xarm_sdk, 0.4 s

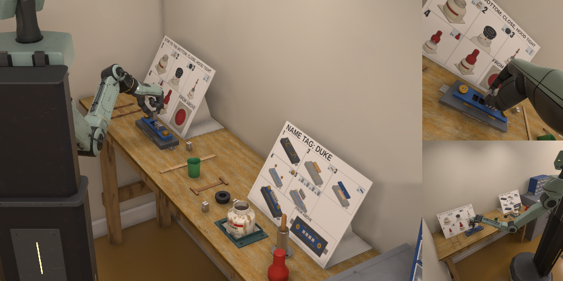R 765 -234 100, 9 -16 -98, 47 -86 19, 5, tips 20 38 148, 21 70 150, 9 54 76, -13 52 68. Base. Camera -1559 -460 1366, 86 0 -52, 0 -100 0
arm.set_servo_cartesian([764.9, -234.5, 99.6, 169.3, -0.1, 28.4])
arm.set_gripper_position(36)
arm.move_thumb(19.7, 38.3, 148.3)
arm.move_index(21.4, 70.2, 150.1)
arm.move_middle(8.5, 54.3, 75.8)
arm.move_ring(-13.4, 52.1, 67.7)
base.move(0.0, 0.0, 0.0)

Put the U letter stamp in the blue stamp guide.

arm.set_servo_cartesian([764.3, -234.5, 90.6, 168.7, -0.3, 28.9])
arm.set_gripper_position(0)
arm.move_thumb(22.1, 53.1, 144.1)
arm.move_index(23.2, 56.6, 145.5)
arm.move_middle(8.5, 53.5, 76.3)
